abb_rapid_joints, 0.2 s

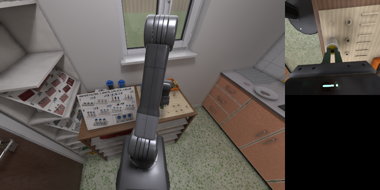R joints 12 39 110 0 31 -117, 414 -143 125, 0 0 -100, 97 26 0, 12. Torso joints 535. Base. Camera -88 1 777, 69 2 -72, 2 -100 0
MoveAbsJ [12.3,38.6,109.9,0.1,31.3,-117.2], vmax, fine, tool0;
g_MoveTo 12.3;
Set_torso [534.7];
Set_base [0.0,0.0,0.0];

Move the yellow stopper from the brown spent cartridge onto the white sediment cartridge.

MoveAbsJ [12.3,38.7,109.9,0.2,31.3,-117.3], vmax, fine, tool0;
g_MoveTo 52.3;
